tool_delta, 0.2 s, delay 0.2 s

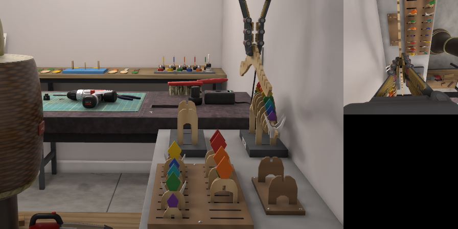R 192 74 1196, 0 100 -1, -100 0 2, 5. Camera 382, 0 19 98, 100 0 0

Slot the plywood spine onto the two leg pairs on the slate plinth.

R404543525500499500495
